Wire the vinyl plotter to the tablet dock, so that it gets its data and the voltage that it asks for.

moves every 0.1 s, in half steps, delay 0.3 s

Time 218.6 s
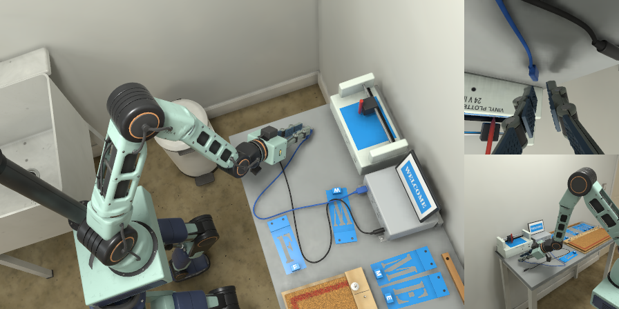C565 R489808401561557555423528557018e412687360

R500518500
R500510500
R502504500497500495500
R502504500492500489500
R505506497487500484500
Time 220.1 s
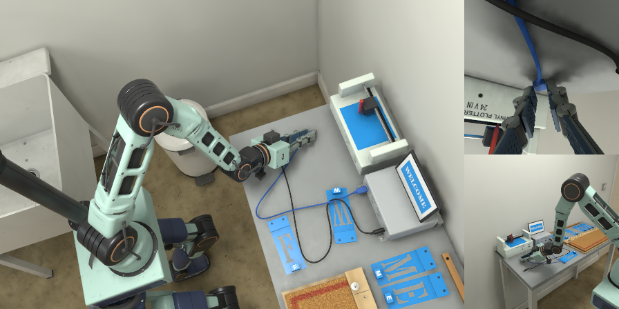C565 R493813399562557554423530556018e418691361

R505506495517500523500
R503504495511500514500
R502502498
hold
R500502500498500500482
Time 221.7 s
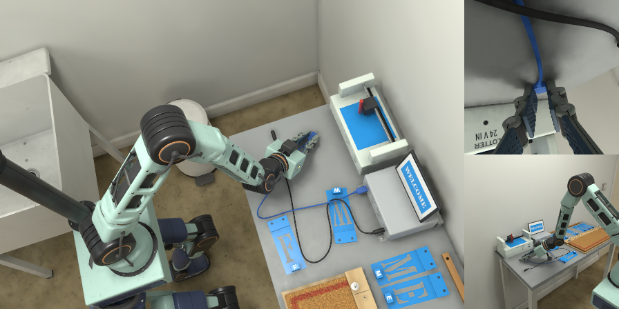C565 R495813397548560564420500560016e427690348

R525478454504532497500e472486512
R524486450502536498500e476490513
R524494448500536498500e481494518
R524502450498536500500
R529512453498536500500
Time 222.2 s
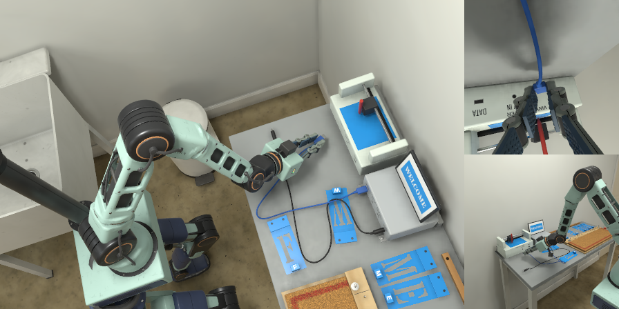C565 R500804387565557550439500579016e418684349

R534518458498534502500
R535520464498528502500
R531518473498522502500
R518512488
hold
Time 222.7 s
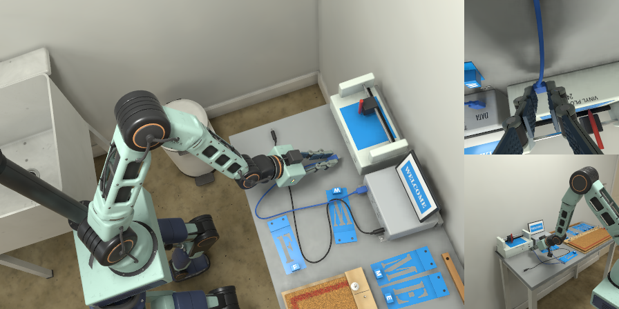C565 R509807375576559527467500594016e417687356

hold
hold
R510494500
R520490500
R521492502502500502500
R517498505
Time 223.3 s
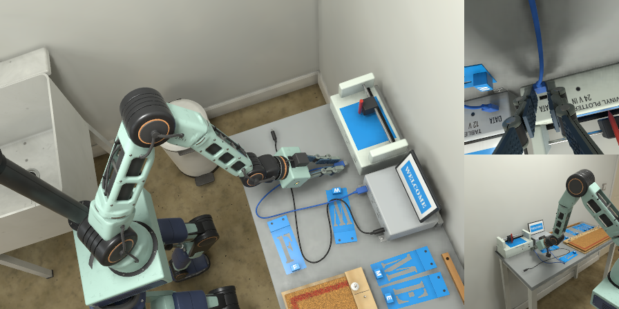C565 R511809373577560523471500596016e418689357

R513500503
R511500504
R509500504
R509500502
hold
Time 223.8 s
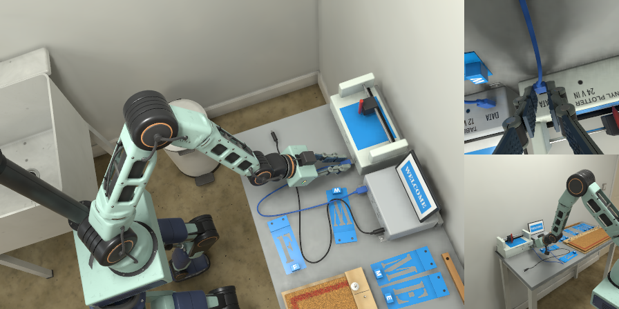C565 R516807374577560523472499596016e420689356

R504500501
hold
hold
R509500502
R513502503
R515502505
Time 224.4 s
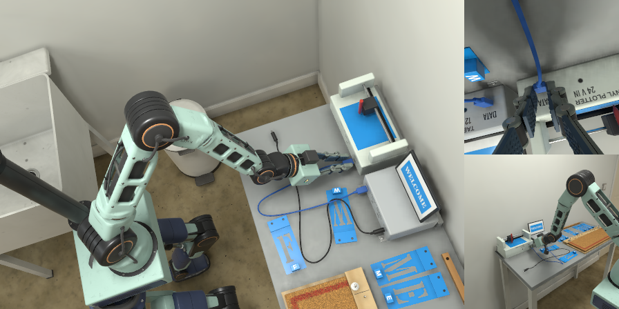C565 R517807374577560523471499596016e420689356

R518500507
R522500506
R520500506
hold
R518500507501500496500
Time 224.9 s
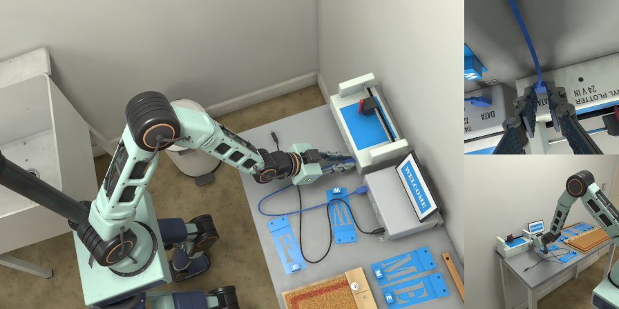C565 R519807374576561523471499596016e421690356

hold
hold
R507500503
R498500498
R496500499
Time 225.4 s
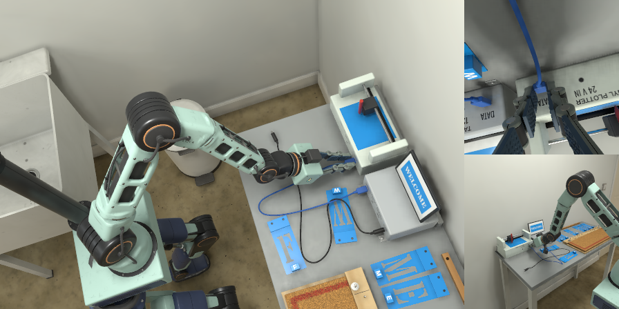C565 R519808374576561523471499596016e421690356

R496500499
hold
hold
R496500499500500500510
R496500499500500500509
hold
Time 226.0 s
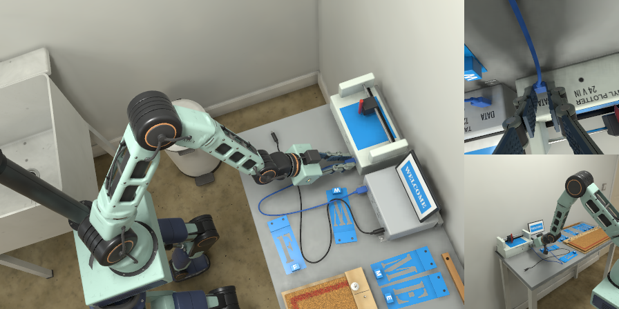C565 R519808374577559524471499596016e421690356

hold
R491488498498498502500
R478468494
R465460497498490502500
R457470507498476502500
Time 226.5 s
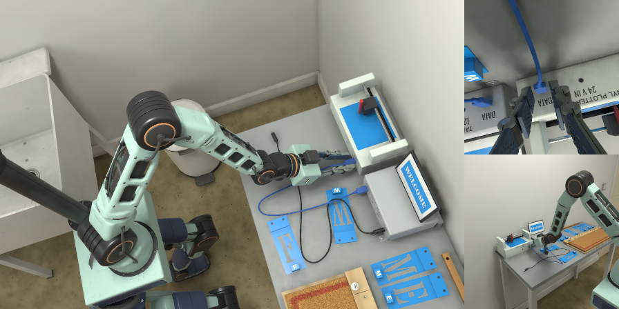C565 R517807374577560524471499596025e420689355

R458482513500466500500
R460490516500462500500
R463498520500462502500
R465500519500462502500
R467500519502462500500
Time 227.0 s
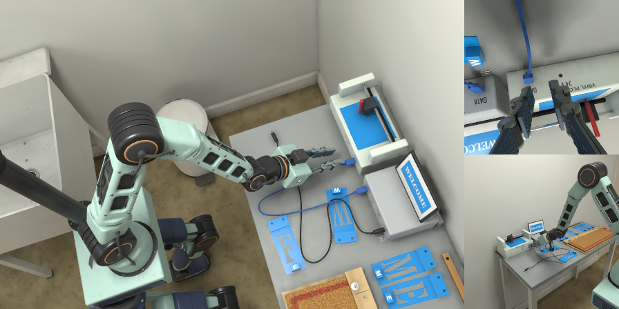C565 R507800376569561539450501587025e416680343

R467500519502460500500e515502474
R467502519500462502500
R467502519500462502500
R470500521500462500500
R470500521500462500500
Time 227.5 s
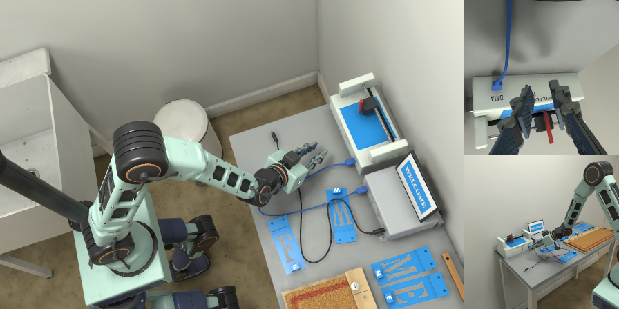C565 R497800381551561561423500564025e420680334

R468500521500462500500
R467502519500462500500
R467502519500462500500
R468502521500462502500
R468504521500462502500
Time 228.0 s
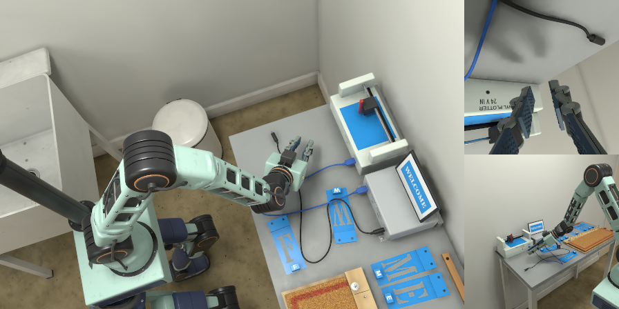C565 R488800387526561575405501532025e424682331

R470506521502462500500
R468510521502462500500
R470514521500464500500
R468520523500462500500
R468526523500462500500
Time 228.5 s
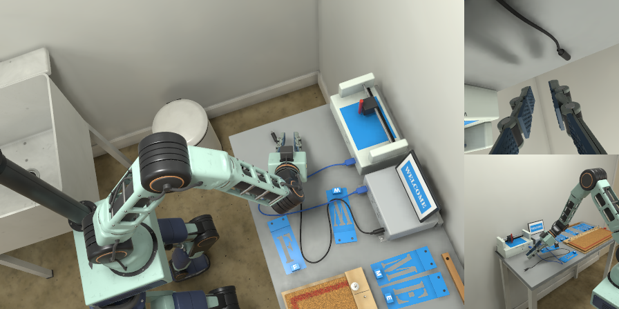C565 R479801392497561579400500497025e430687332

R471526520500466500500
R477522517500474500500
R486516511500484500500
R493508506
hold
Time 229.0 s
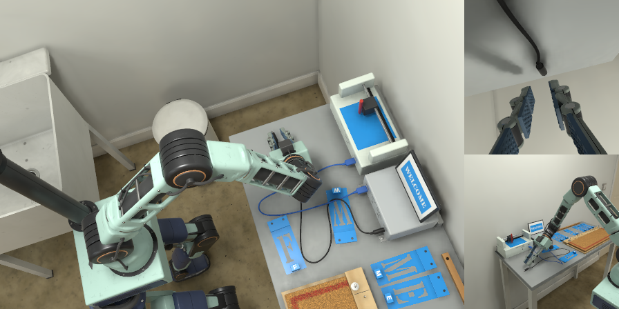C565 R472807398472561574406500465025e437696337

hold
hold
R502510498
R502518498
R500522500
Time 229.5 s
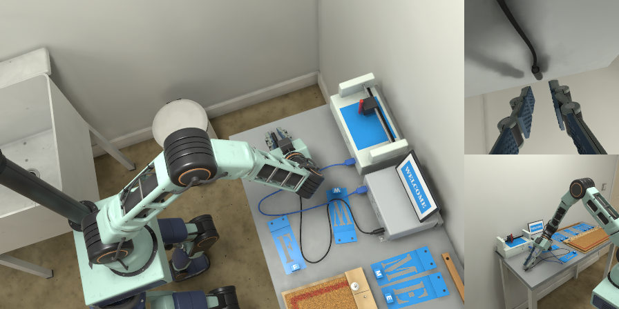C565 R471808398470561573407500462025e438697338

R500520500
R500518500
R500512500
R500506500
hold
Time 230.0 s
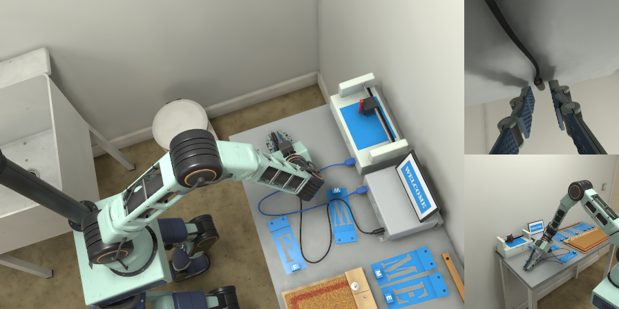C565 R471813398470561573407500462025e440700339

R500500500500498500475
R500500500
hold
hold
hold
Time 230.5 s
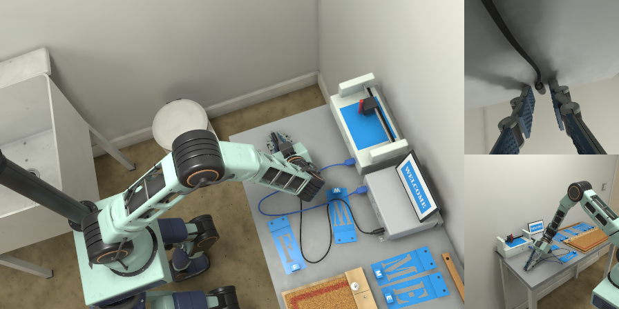C565 R471814398470561573408500462015e441701339

hold
hold
hold
R500484500500510500500
R502468498500520500500
R507464494500526500500
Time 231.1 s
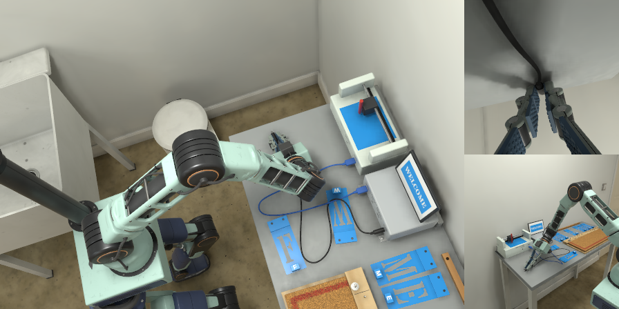C565 R471814398470561573408500462011e441701339

R517474494500530500500
R525482493500534500500
R527486490500536500500
R526490488500536500500
R526492488500536500500
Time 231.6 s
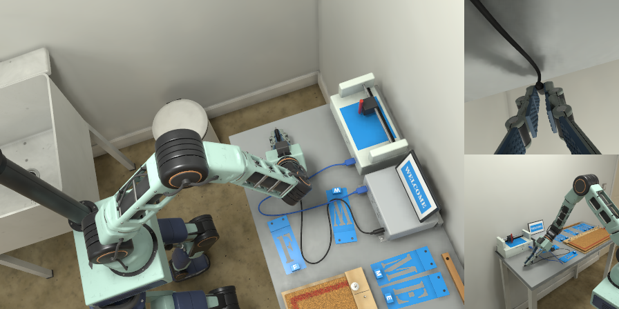C565 R474807397490561579401500487011e433691335

R525494491500536500500
R525496491500536500500
R527496490500536500500
R525498491500536500500
R525498491500536500500
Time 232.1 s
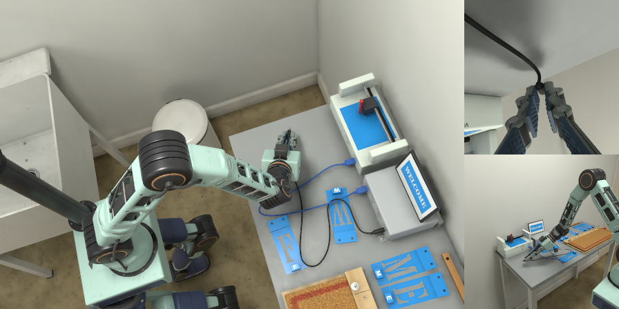C565 R481805394517561578402500522011e428685333

R524500489498536500500
R526500488498536500500
R527502490500536498500
R529502490500538498500
R529504490500538500500
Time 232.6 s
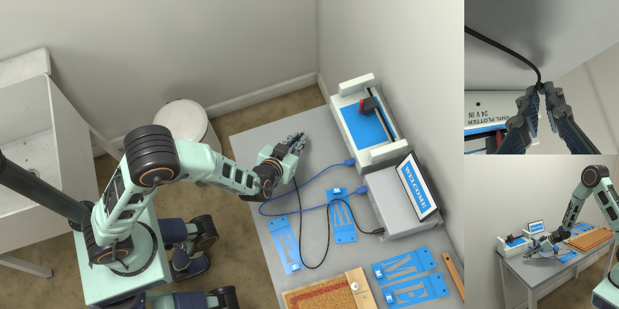C565 R488804391542561567415500553011e423682335

R529504492500536500500
R529506492500536500500
R531508494500538500500
R535512493498538500500
R536512495498536498500
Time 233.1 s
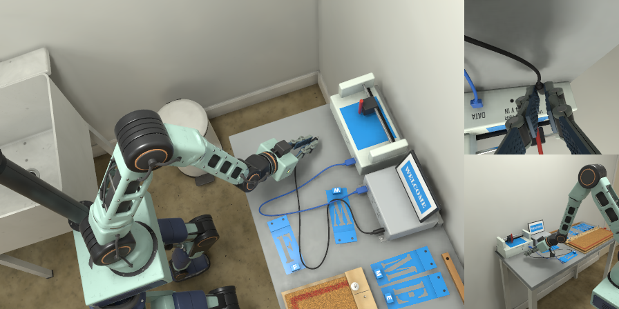C565 R496806389562561550438499578011e419683344

R534512495500536498500
R528510498500530500500
R522510499500522500500
R512504500500512498500
hold
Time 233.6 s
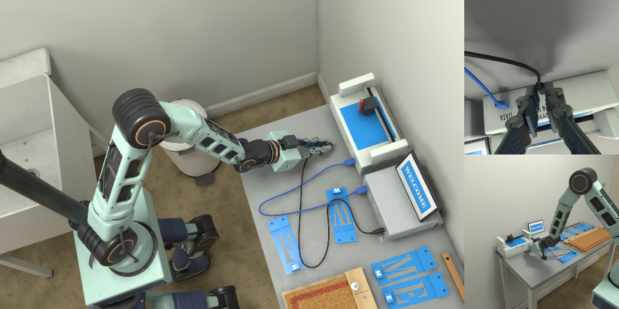C565 R505809388575561526467500594011e415688358

hold
hold
R512494500500502500500
R522488499
R521492502
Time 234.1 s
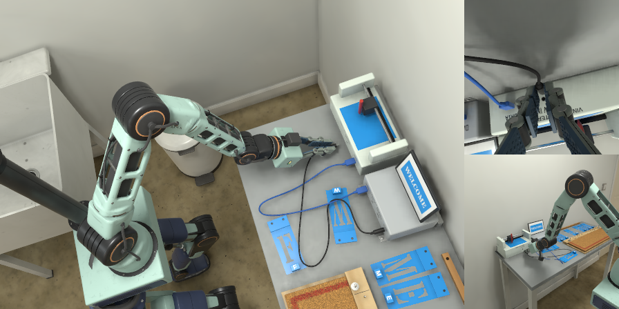C565 R507809388576561522472500596011e414689362

R517498503
R513500503
R511500502
R511500502
R511500504
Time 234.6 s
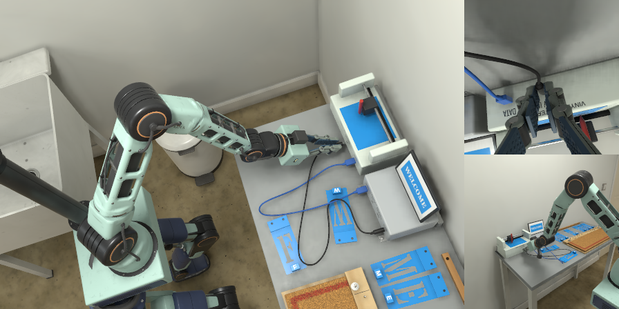C565 R512808388577561522473500596011e415690361

R509500502
hold
hold
R511500504
R515500505
R517500505
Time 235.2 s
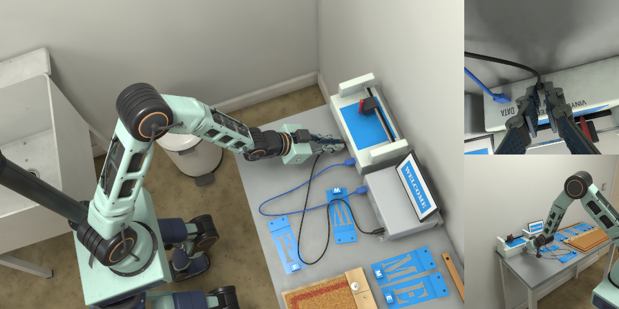C565 R513808389576561522472501596011e416690361

R520500506
R520500506
R520498506
hold
hold
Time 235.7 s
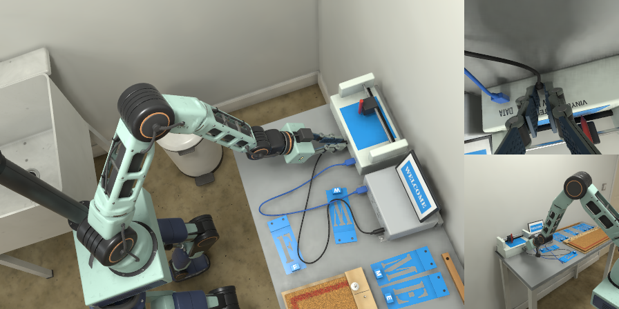C565 R514808389576562521473501596011e416691362

R507500503
R498500498
R496500499
R496500499
hold
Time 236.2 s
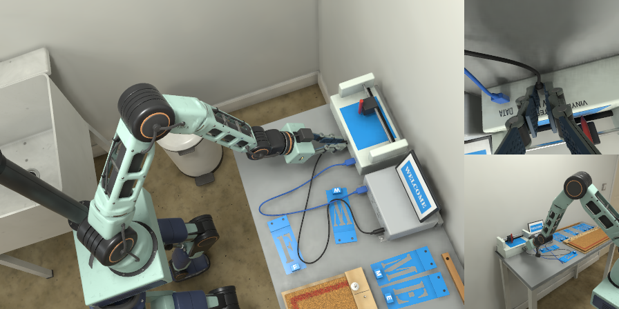C565 R514808389576561522472500596011e416691361

hold
R496500499500502500514
hold
hold
hold
hold
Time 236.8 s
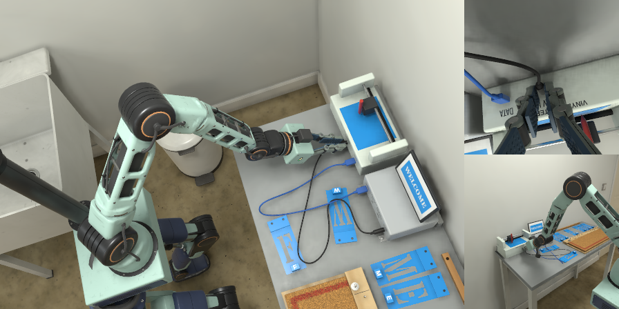C565 R514808389577560521473500596020e416691362

hold
R494490499
R483474495
R474456491
R469440490
R467430490500500502500
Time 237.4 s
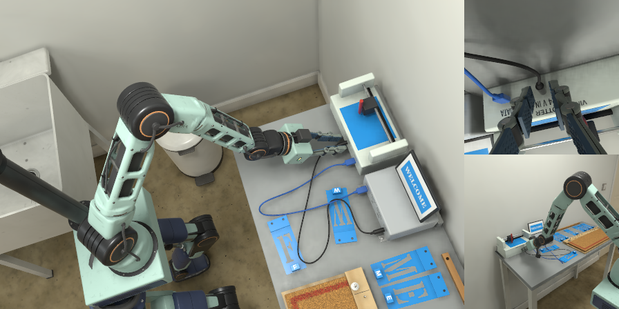C565 R513806389577560521473500596025e414688361

R468424492
R472430493
R478442494
R487462497
R496486499500500500500
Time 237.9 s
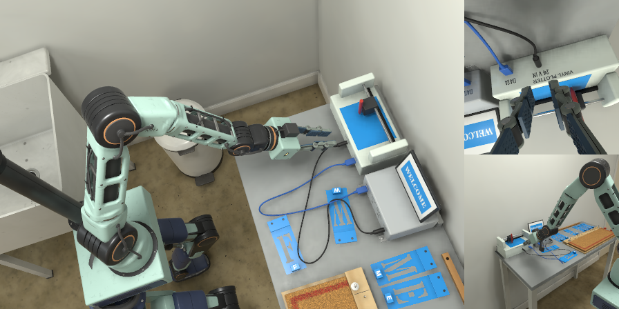C565 R504788386576561522473500596025e398676351

hold
hold
hold
hold
hold
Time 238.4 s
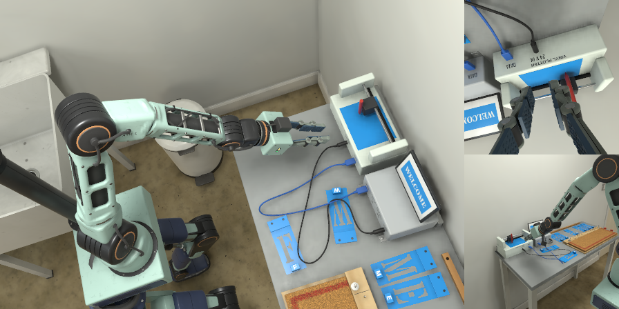C565 R502782385576561522473500596025e394674348

hold
hold
hold
hold
hold
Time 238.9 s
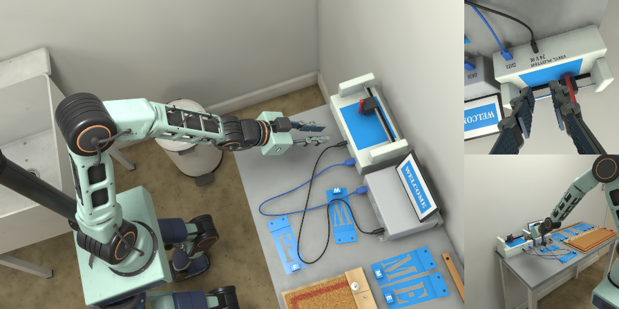C565 R502782385576561522473500596025e394674349

hold
hold
hold
hold
hold
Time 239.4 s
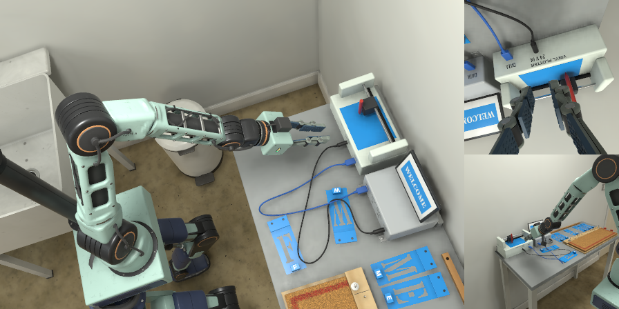C565 R502782385576561522473500596025e394674349

done
